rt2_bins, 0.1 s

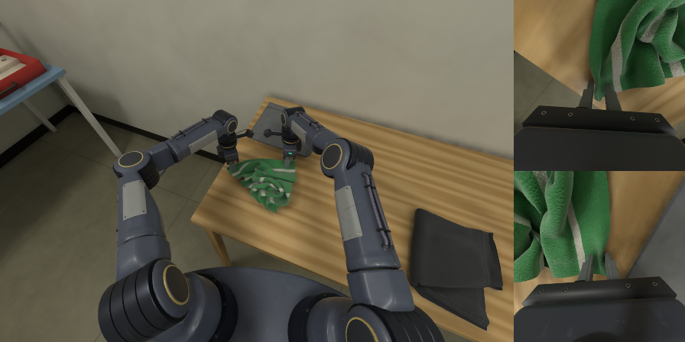R 637 -31 14, -10 -1 -99, 99 8 -10, 20. L 584 189 14, -9 -5 -99, -90 -42 10, 20. Base. Head 8 55. Camera 46 11 780, 57 8 -82, 14 -99 0

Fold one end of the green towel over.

0 127 128 128 128 130 128 216 127 127 128 127 130 128 215 128 128 128 128 128
